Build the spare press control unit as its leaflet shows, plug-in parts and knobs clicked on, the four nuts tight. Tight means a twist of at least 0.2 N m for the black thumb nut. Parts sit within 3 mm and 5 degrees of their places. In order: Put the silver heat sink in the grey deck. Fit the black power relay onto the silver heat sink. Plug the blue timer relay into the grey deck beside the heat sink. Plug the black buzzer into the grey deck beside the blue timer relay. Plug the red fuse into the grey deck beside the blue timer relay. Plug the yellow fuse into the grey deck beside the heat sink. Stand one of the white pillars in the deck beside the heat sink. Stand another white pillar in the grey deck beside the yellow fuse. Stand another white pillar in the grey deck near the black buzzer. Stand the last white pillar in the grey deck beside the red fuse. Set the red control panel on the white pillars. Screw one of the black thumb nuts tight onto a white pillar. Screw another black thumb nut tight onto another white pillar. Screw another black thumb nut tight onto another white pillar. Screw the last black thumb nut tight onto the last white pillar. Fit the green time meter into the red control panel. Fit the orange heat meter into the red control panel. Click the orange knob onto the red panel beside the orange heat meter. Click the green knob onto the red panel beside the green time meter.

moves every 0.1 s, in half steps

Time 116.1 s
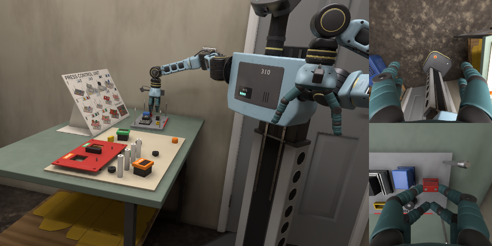C516 R466593631499600500505500600023t519481631i519520631m481506627r481493627e536513612 L581534402500600500409500541112t519566631i519434631m481434631r481566631e649510390

Rt500509497i500485495m500501500r500499500
Rt500507498i500487496m500502501r500497501
R503502499t500506499i500489497m500504502r500496502
R503506499503498499500i500490497m500504502r500496502
R503512499t500506498r500497501
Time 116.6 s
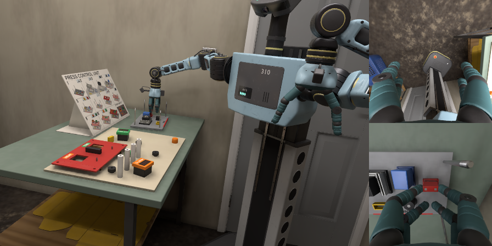C516 R466593631500600501505499600024t519480632i519521632m481510629r481489629e536513612 L581534402500600500409500541112t519566631i519434631m481434631r481566631e649510390

R503514499t500506498i500491497m500503500r500497500
R502512501t500505499i500492498m500503501r500497501
hold
Rt500507498i500487496m500497499r500503499
Rr500504498
